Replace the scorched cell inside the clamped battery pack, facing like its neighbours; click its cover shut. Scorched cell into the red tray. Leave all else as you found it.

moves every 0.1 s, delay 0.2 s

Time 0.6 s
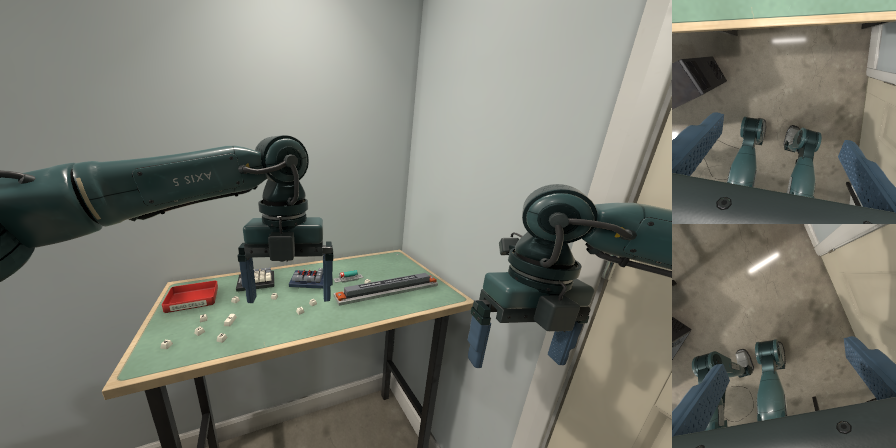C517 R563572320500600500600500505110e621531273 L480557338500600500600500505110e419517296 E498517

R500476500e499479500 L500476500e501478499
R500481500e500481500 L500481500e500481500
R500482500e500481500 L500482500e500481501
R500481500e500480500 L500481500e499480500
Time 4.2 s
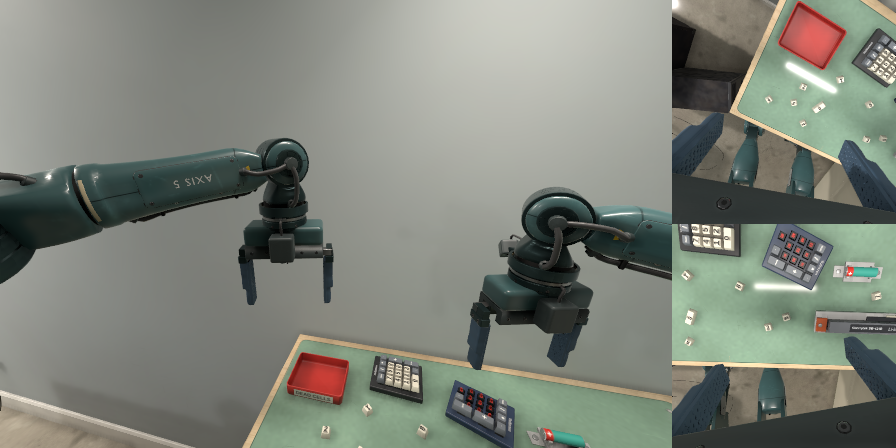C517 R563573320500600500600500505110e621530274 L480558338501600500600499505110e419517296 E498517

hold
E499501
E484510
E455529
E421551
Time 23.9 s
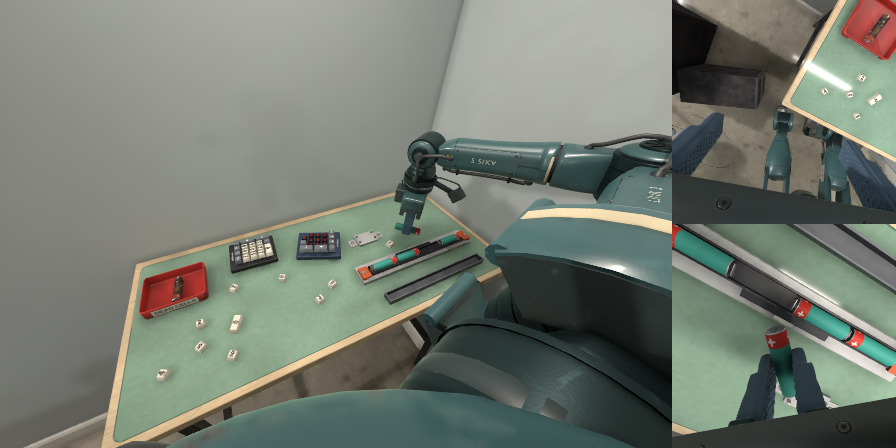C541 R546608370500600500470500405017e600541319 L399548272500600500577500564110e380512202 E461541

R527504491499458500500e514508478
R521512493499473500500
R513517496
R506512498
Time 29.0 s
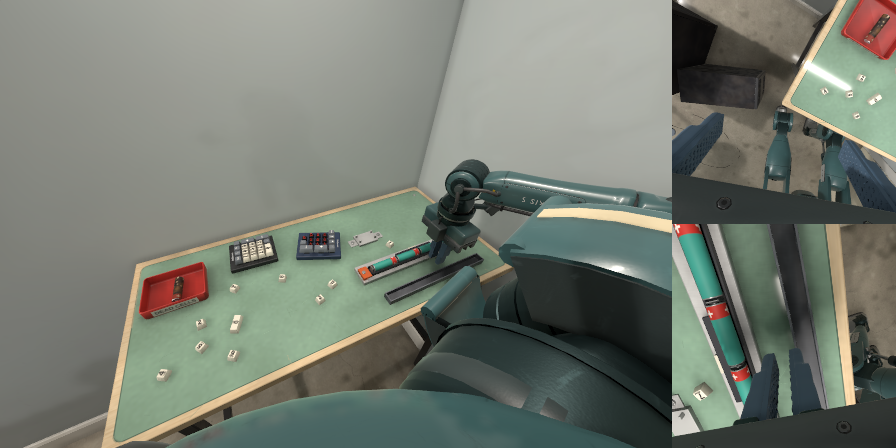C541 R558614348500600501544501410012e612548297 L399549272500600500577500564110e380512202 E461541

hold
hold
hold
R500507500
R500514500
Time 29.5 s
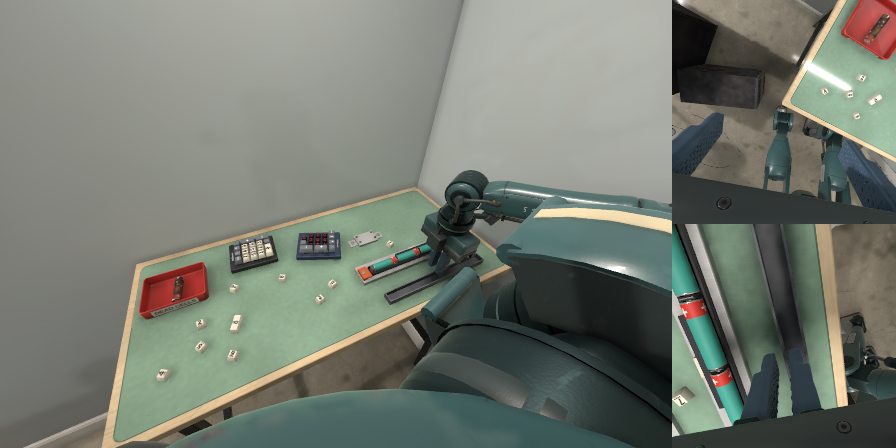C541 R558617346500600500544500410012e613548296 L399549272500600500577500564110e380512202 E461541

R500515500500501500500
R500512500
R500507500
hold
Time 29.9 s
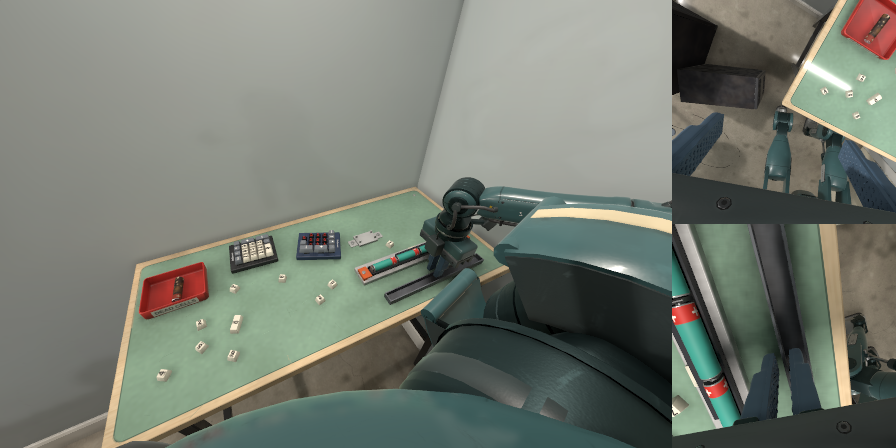C541 R558622346500600500544500410012e613547297 L399549272500600500577500564110e380512202 E461541

hold
R500500500500500500488
hold
hold
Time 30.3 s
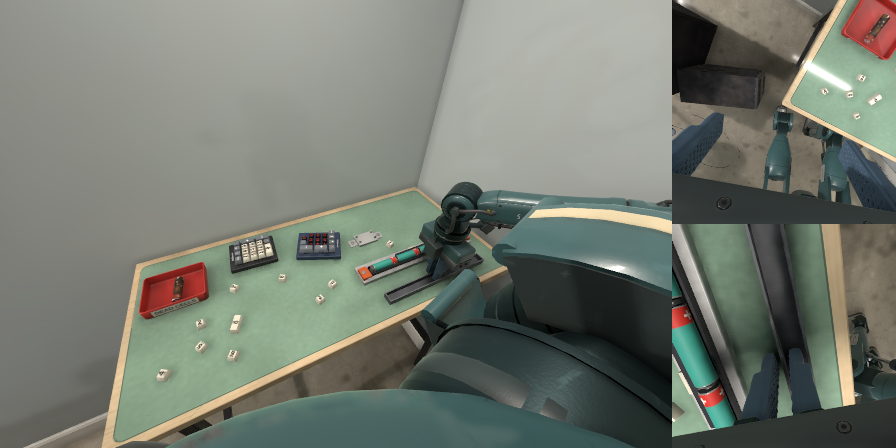C541 R558624346500600500544500410012e612547298 L399549272500600500577500564110e380512202 E461541

hold
hold
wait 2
Re500494502
Re499486506
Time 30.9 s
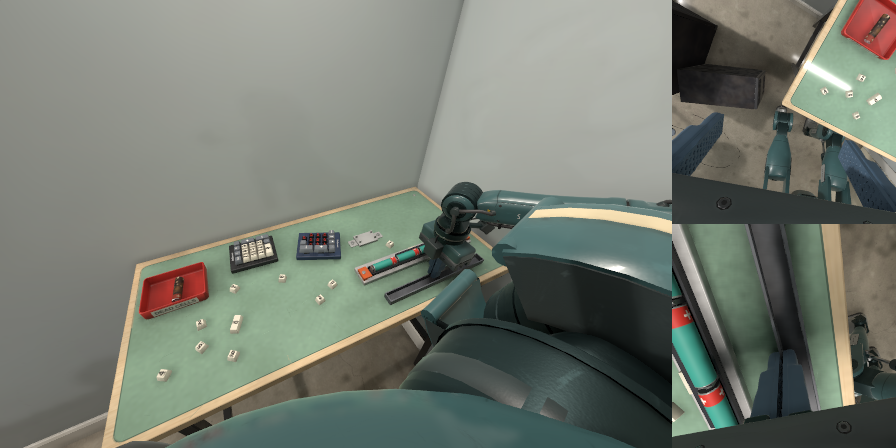C541 R558624346500600500544500410001e612547298 L399549272500600500577500564110e380512202 E461541

Re499485506
R500500500e498486507
Re498488506
Re498488505 Le500500500
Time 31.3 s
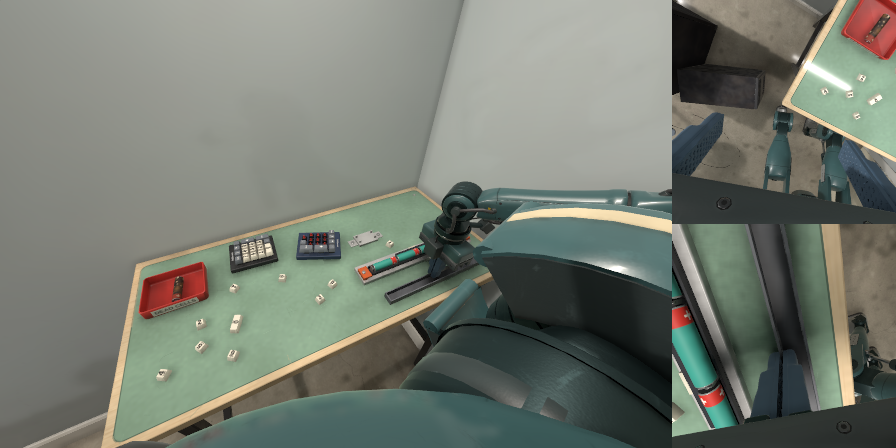C541 R558623346500600500543500410001e612543299 L399549272500600500577500564110e380512202 E461541

R500498501502499500500e498488503
R499494500505497502500
R499489499509496504500
R499488498511494506500
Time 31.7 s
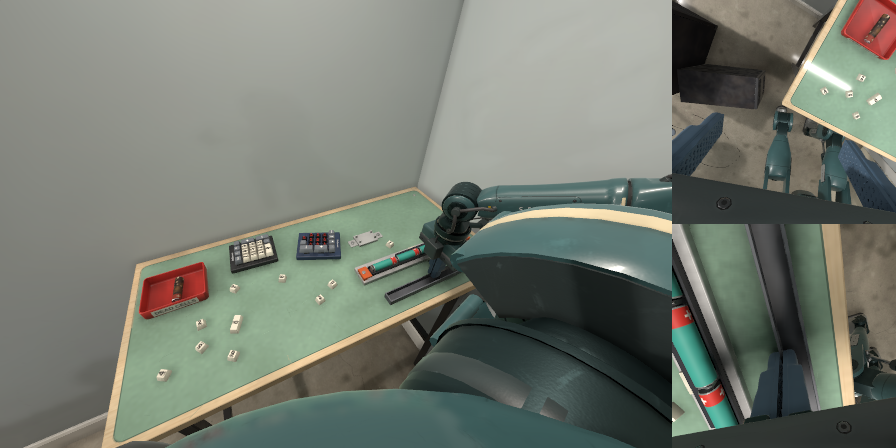C541 R558624346500600501544501410001e611538301 L399549272500600500577500564110e380512202 E461541

R498490498512492507500
R498491498512491507500
R499492498512491508500
R500494498513492509500
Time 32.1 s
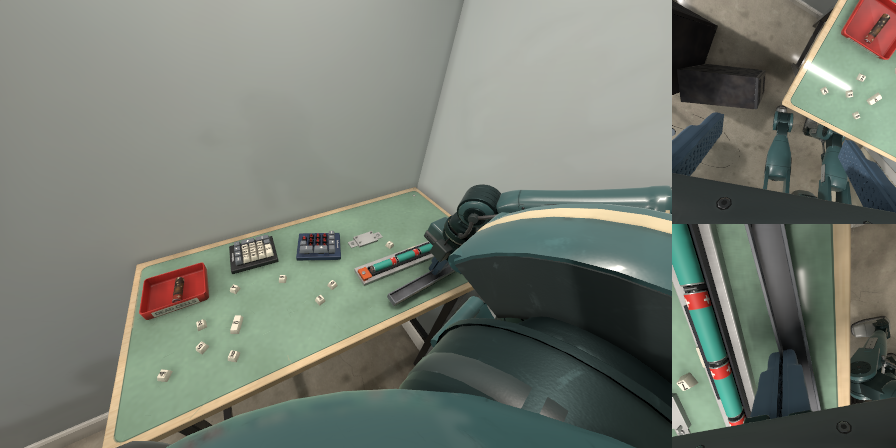C541 R558619345490598516551518416001e615536291 L399549272500600500577500564110e380512202 E461541

R500495498513493509500
R499495498513494510500e503502466
R499496498513495511500
R500497499513497511500
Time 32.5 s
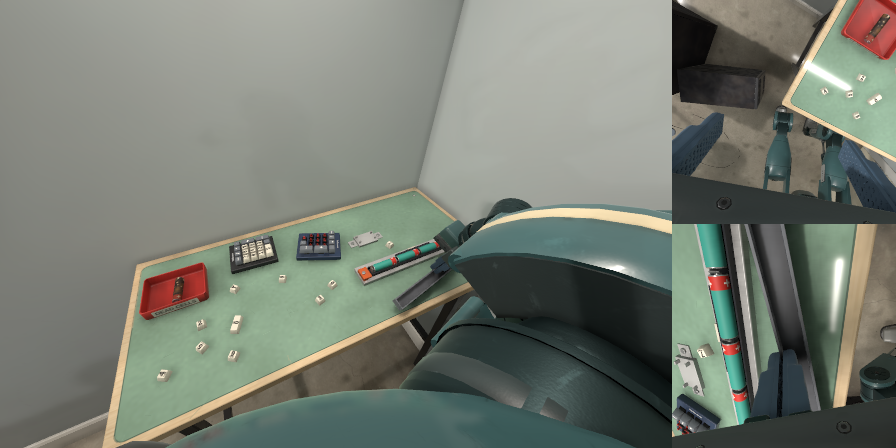C541 R557616345475592532557540428001e618534277 L399549272500600500577500564110e380512202 E461541

R500497499513498511500e499493481
R500498499513500512500
R501499500513501511500
R501499501513503511500
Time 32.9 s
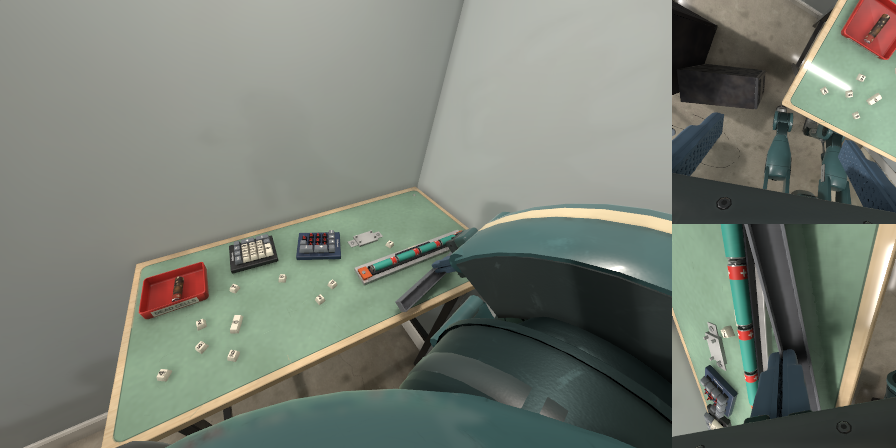C541 R557614344459578547552563441001e618533265 L399549272500600500577500564110e380512202 E461541

R501500501513504511500
R500501501513506510500
R500502501513507509500e501518493
R500502501514508509500e501518498
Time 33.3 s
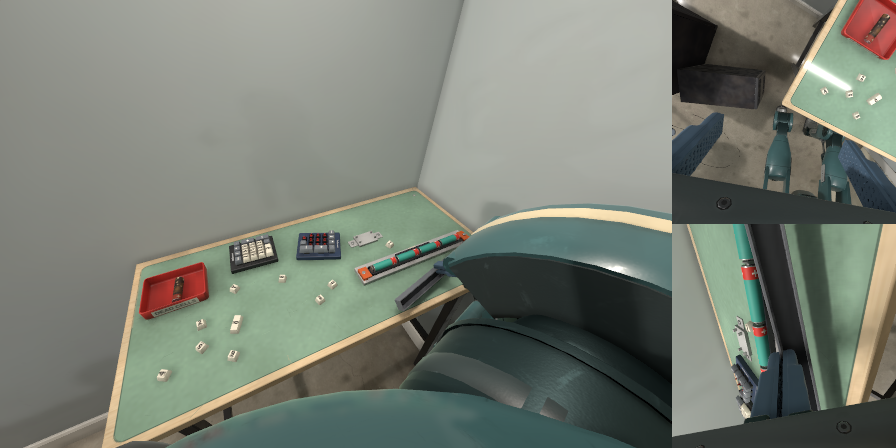C541 R557614344449559562537580454001e618530265 L399549272500600500577500564110e380512202 E461541

R499502501512507508500e501510514
R498499503511505507500e499490553
R499501503508505504500e492479584
R499505502506505503500e485491579
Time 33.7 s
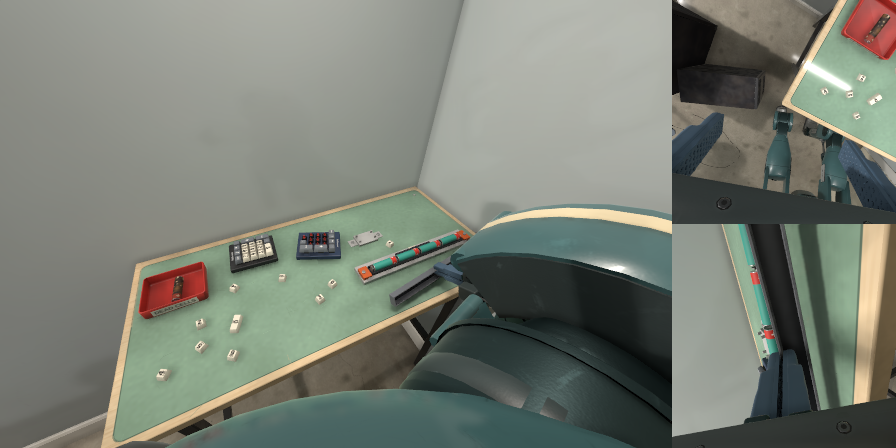C541 R557615345450539578521592467001e618536265 L399549272500600500577500564110e380512202 E461541

R500503502508506504500e480505569
R499502503510506505500
R498502503508505504500
R499500502504503502500
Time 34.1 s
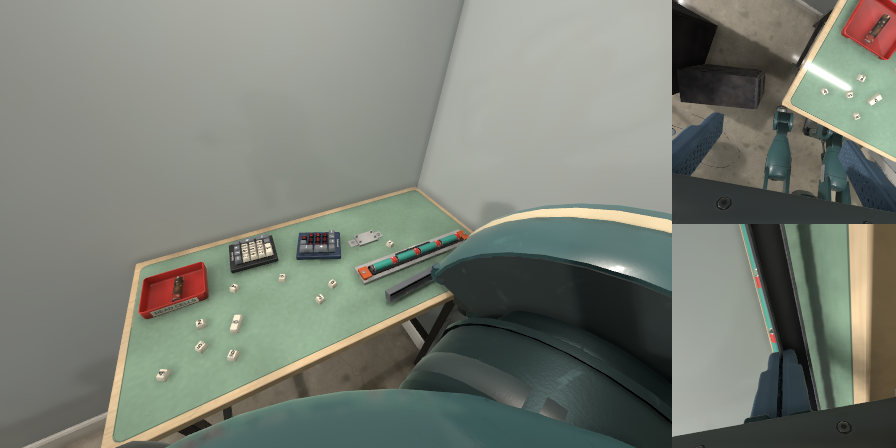C541 R557616345455527585513596476001e613532298 L399549272500600500577500564110e380512202 E461541

R500499500
hold
hold
R500503500
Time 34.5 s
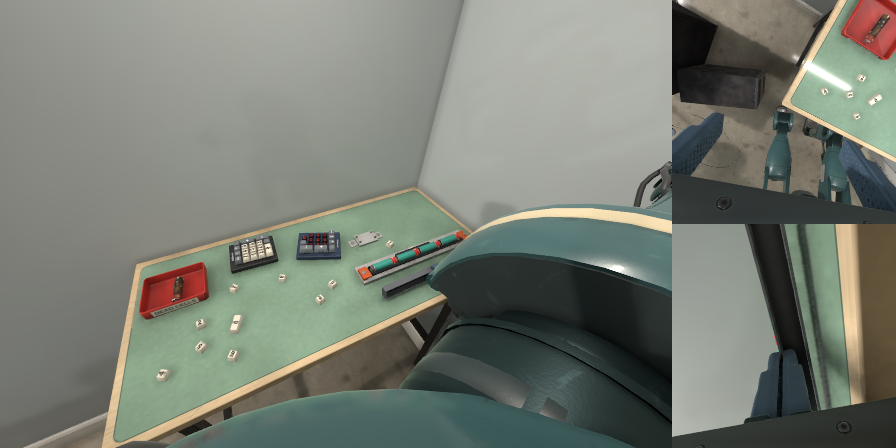C541 R557617346458519589509598483001e607537309 L399549272500600500577500564110e380512202 E461541

R500505500
R500505500
R500504500501500500511
hold
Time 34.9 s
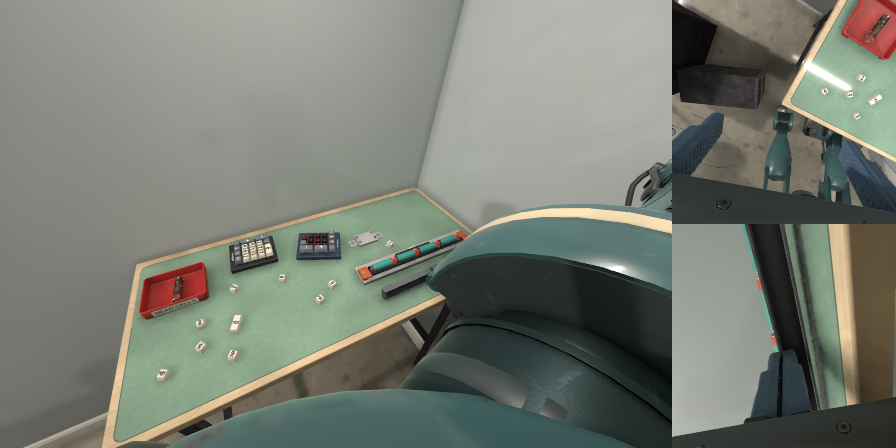C541 R557618346458519589508598483001e606538311 L399549272500600500577500564110e380512202 E461541

hold
R500500500
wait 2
R502499496
R504498492e499498501
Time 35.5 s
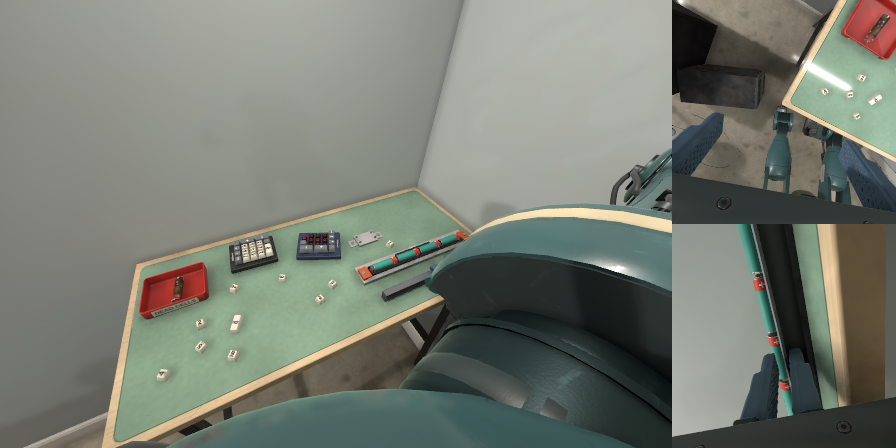C541 R557619346458519589508598483012e605539313 L399549272500600500577500564110e380512202 E461541

R505497490e500498501
R504495490499500500500e501494499 Le500501500
R503490494494500498500e508478485
R501485498490500496500e514462472
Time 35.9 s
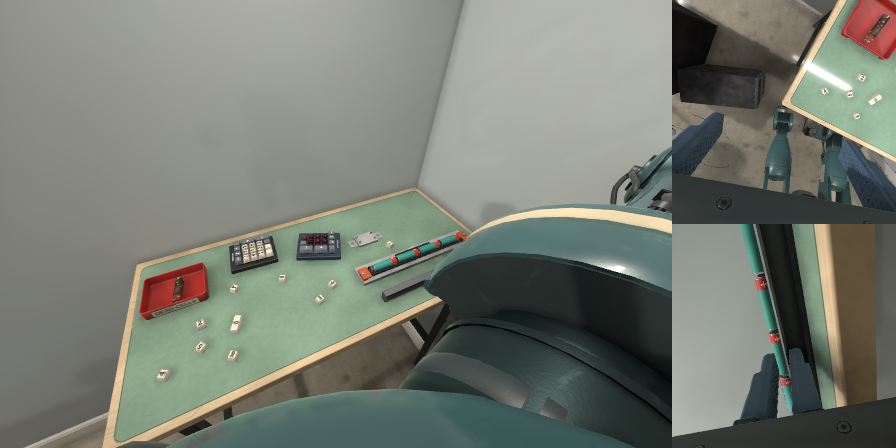C541 R558619343458519589508598483012e605539313 L399549272500600500577500564110e380512202 E461541

R500486500488500494500e511459471
R500491501487500494500e504463479
R500495501485500493500e499466483
R500497501485500493500
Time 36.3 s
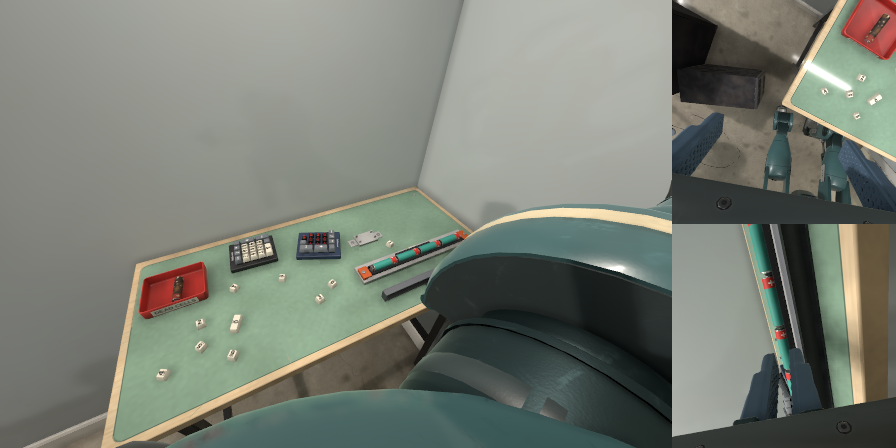C541 R559613341460532586514595471012e609526305 L399548272500600500577500564110e380512202 E461541

R500499501485500493500
R500500501484500493500
R500500501483500493500
R500501501483500492500
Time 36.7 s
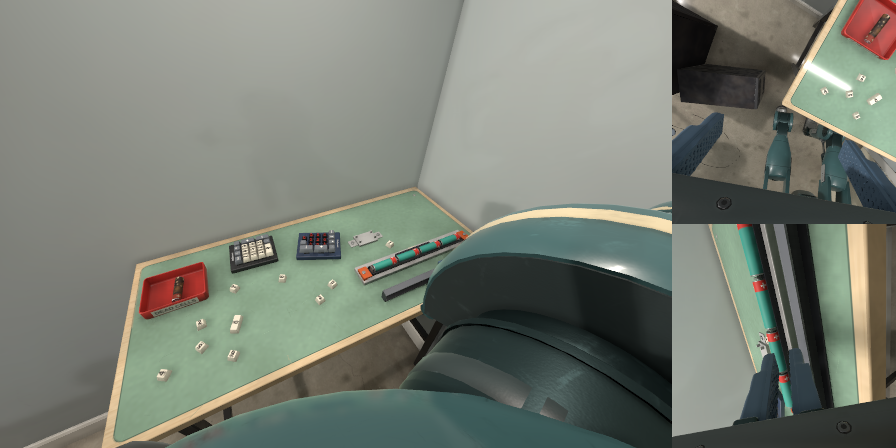C541 R559612342464554576523584451012e608512298 L399549272500600500577500564110e380512202 E461541

R499502501484500492500
R499502501484500493522
R499502502483500493500
R499502503483500492500
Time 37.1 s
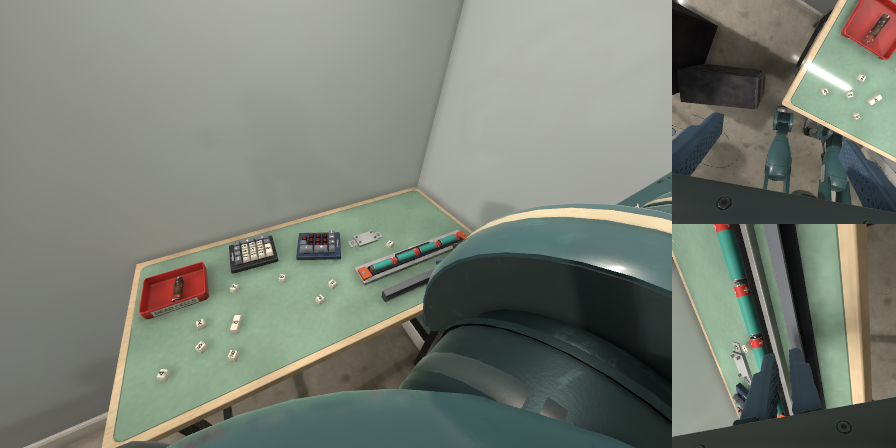C541 R559612342472575560532566432012e602502298 L399549272500600500577500564110e380512202 E461541

R498502503484500492500
R497502503485500493500
R498503503485500493500
R498504502485500493500
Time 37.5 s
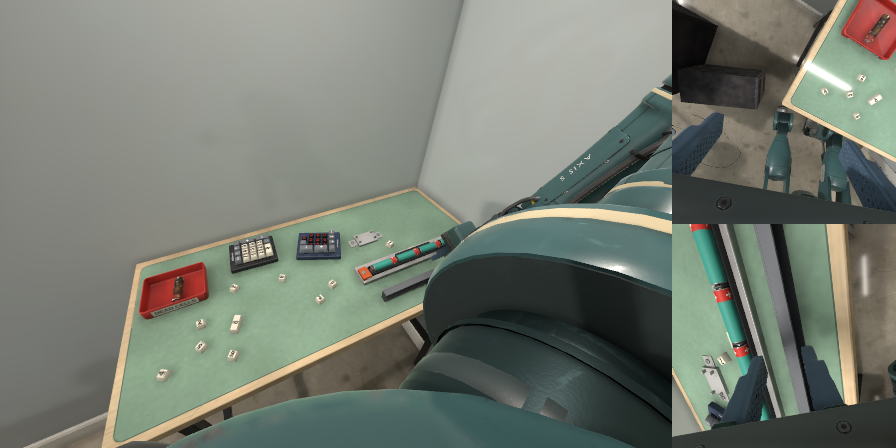C541 R559613343482591538539542418034e588492309 L399549272500600500577500564110e380512202 E461541

R497504502485500493500
R498503502486500494500
R498503502487500494500
R498503502489500495500
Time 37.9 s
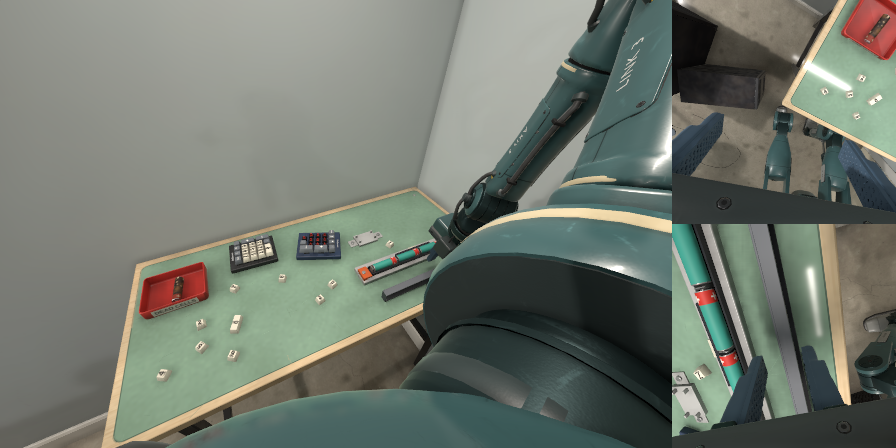C541 R558615344492598517542518411034e567487321 L399549272500600500577500564110e380512202 E461541

R499502502493500497500
hold
hold
hold
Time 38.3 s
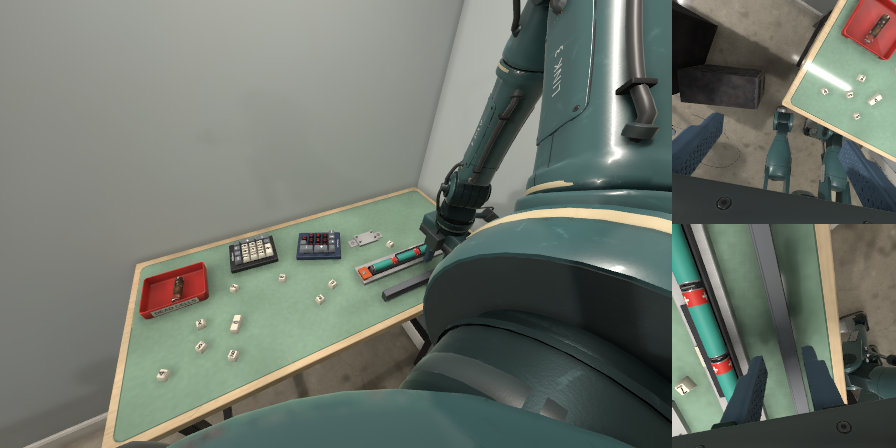C541 R557616344500600500543501410034e554488326 L399549272500600500577500564110e380512202 E461541

R501506499
R502512498500501500500
R502513498
R502510499
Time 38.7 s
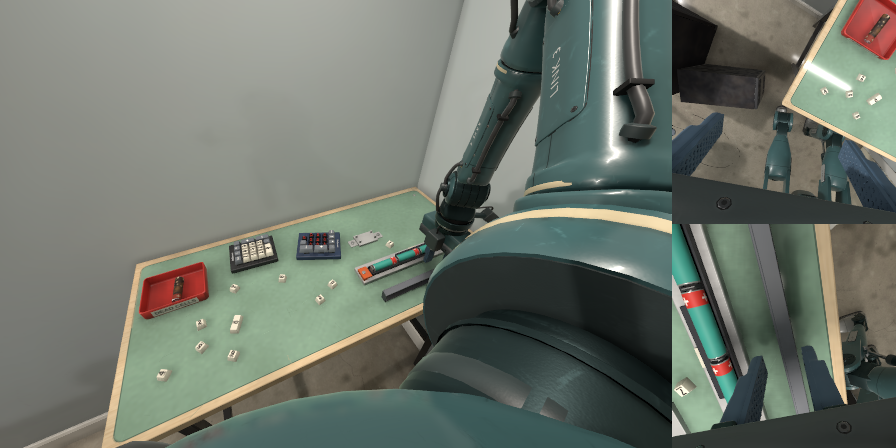C541 R558617344500600500543501410034e554489327 L399549272500600500577500564110e380512202 E461541

R501505499
hold
hold
R500500500500500500475
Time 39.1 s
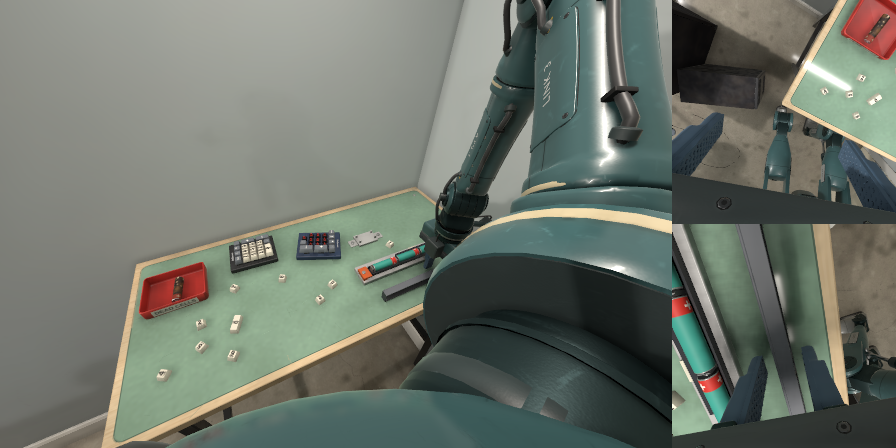C541 R558621344500600500542500409034e555492330 L399549272500600500577500564110e380512202 E461541

hold
hold
hold
hold
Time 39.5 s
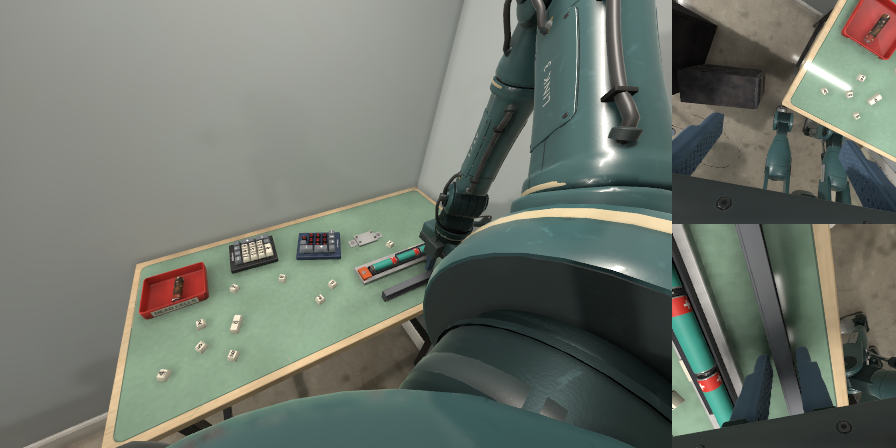C541 R558621344500600500542501409019e555492330 L399549272500600500577500564110e380512202 E461541

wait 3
R499497502
R499494503501500500500
R500494503506500503500
R501496502512500505500
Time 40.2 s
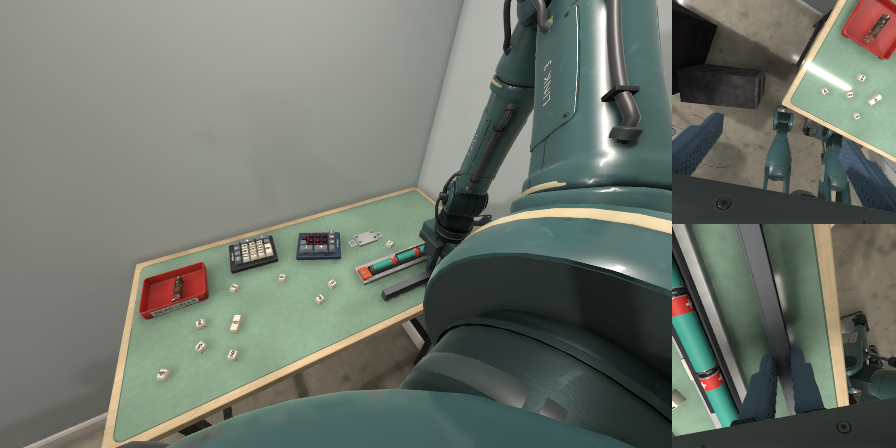C541 R558620344500600500542501409015e555492330 L399549272500600500577500564110e380512202 E461541

R502498501515500507500
R501499502515500507500
R501500501515500507500e549511479
R501500501515500506500
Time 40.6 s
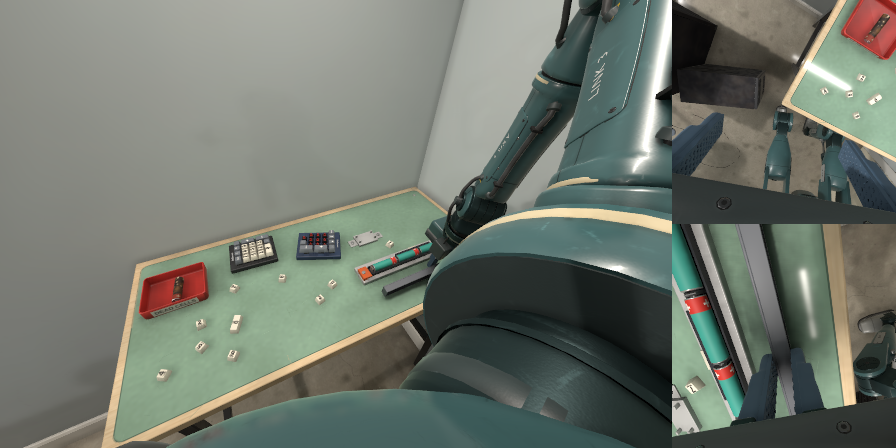C541 R558619345491598518541520411015e567490324 L399549272500600500577500564110e380512202 E461541

R501501501514500507500
R501501502514500507500
R501502501515500507500
R501502501515500506500
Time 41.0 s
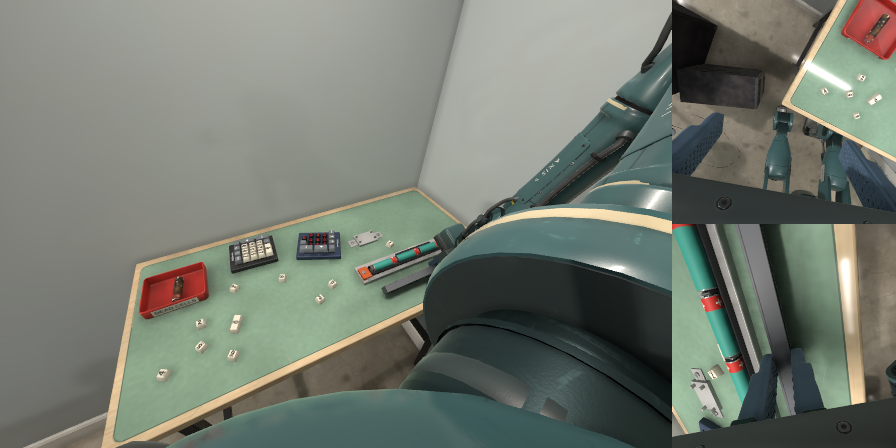C541 R558619346481590539538543418015e587496315 L399549272500600500577500564110e380512202 E461541

R501503500515501506500e526525484
R501503498515501507500
R501503497515500507500
R502503497513499506500
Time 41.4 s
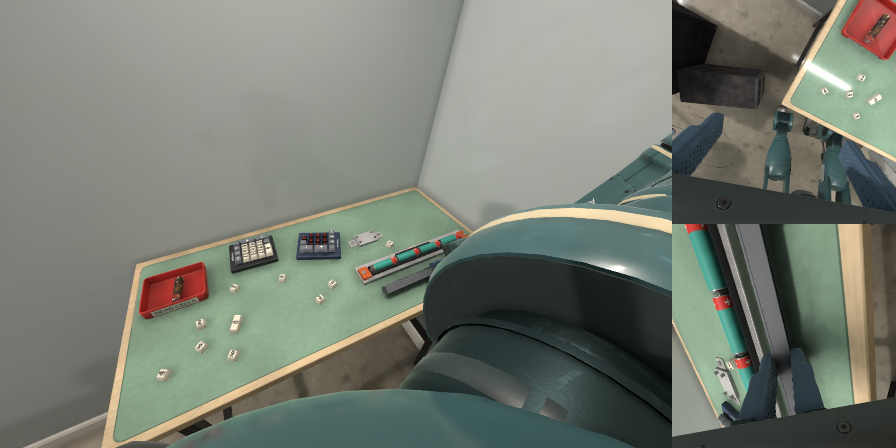C541 R558620346473577558532564430015e601507307 L399549272500600500577500564110e380512202 E461541

R501502498508499504500
R500501499
hold
hold
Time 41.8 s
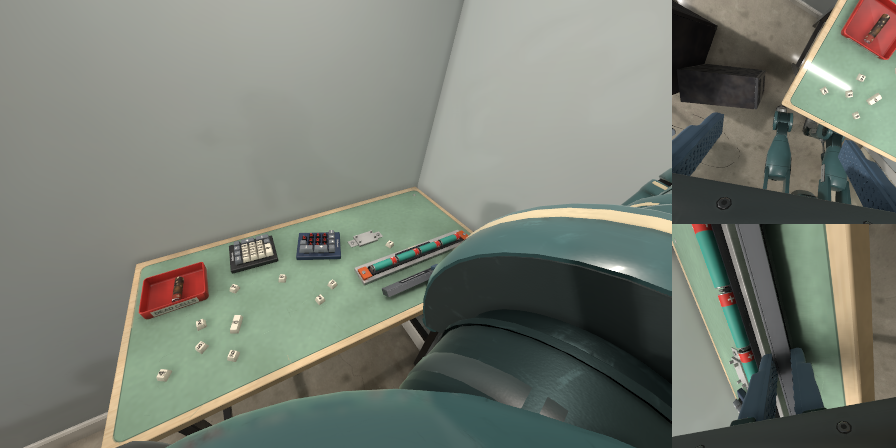C541 R559621345467564569527577442015e605515306 L399549272500600500577500564110e380512202 E461541

hold
R500501500500500500510
R500501500500500500507
hold
hold
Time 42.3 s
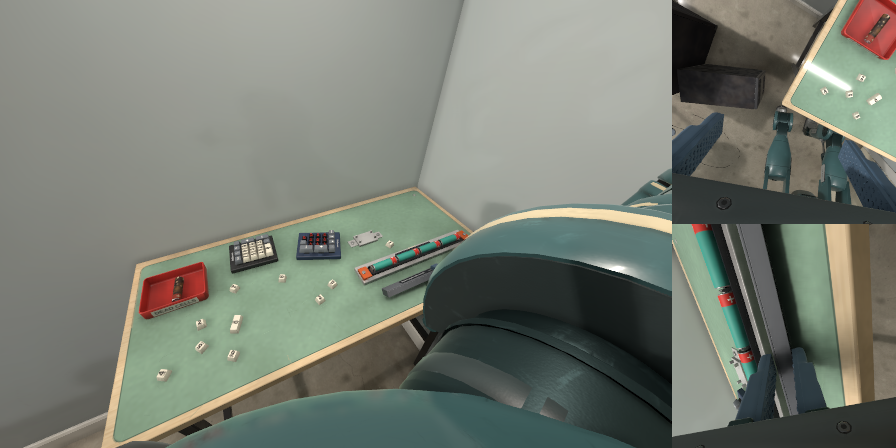C541 R559621345467564569527577442021e605516306 L399549272500600500577500564110e380512202 E461541

hold
R501497498
R502494495
R502493494
R502493495499500500522
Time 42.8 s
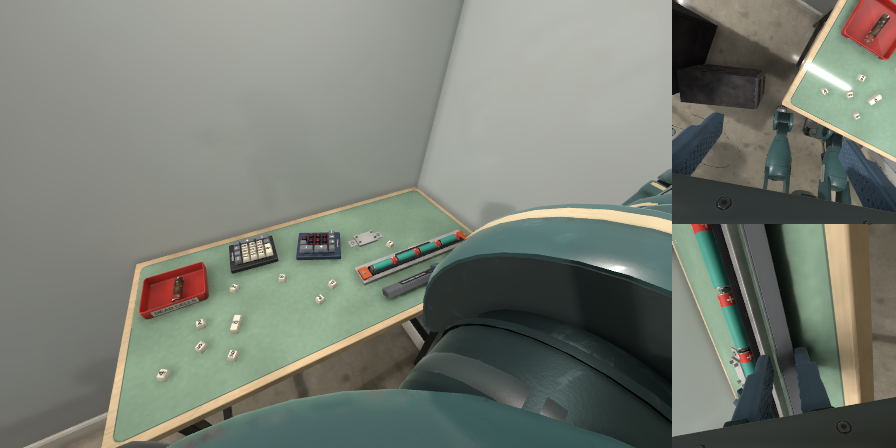C541 R559621345467564569527577442022e605515306 L399549272500600500577500564110e380512202 E461541

R503491496494500497500
R502489498489500495500
R501490498485500493500
R501493498483500492500
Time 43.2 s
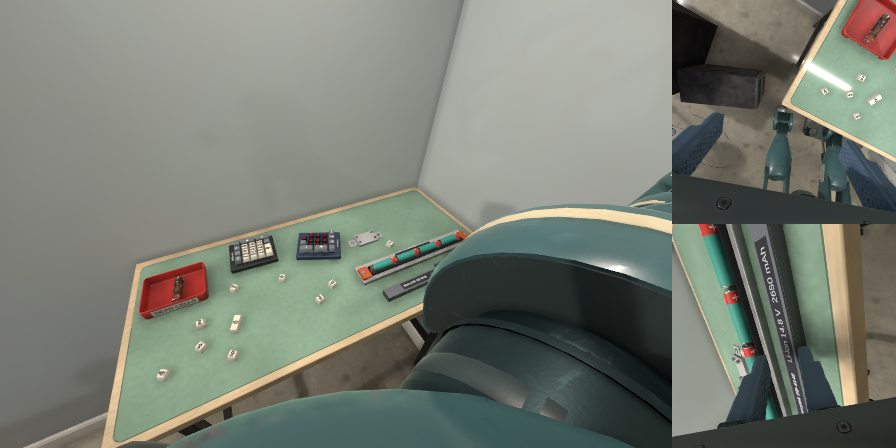C541 R560617343468567567528574439032e604510303 L399549272500600500577500564110e380512202 E461541

R500494499482500492500
R499495500482500491500
R499496501482500491500
R499496502482500492500
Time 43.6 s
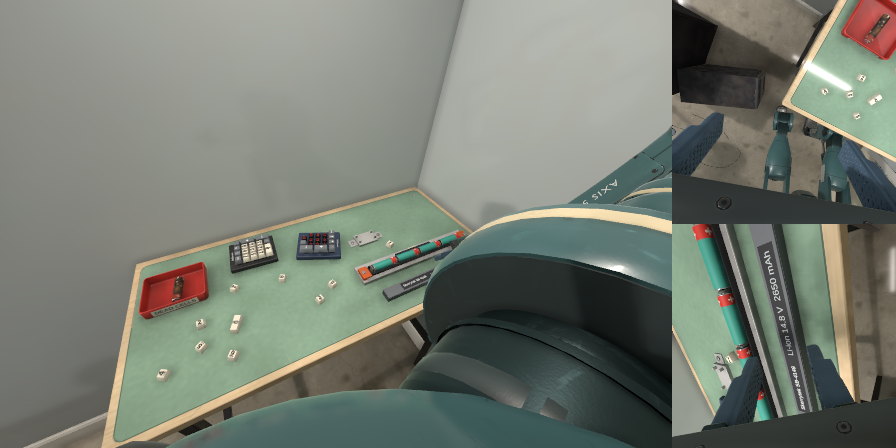C541 R561614342477585548536553423044e595496304 L399549272500600500577500564110e380512202 E461541

R498497503482500492500
R498498503482500492500
R498498504482500492500
R497497505484500493500
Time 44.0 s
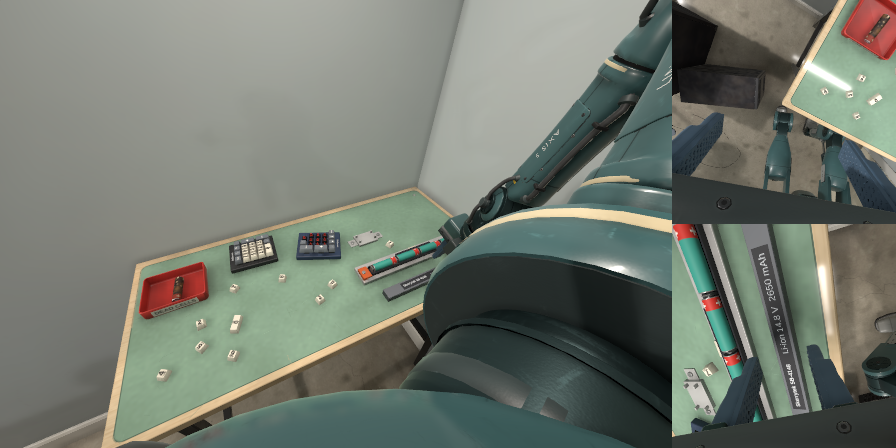C541 R560612342489597523541525412044e574486315 L399549272500600500577500564110e380512202 E461541

R498498503490500495500
hold
hold
hold
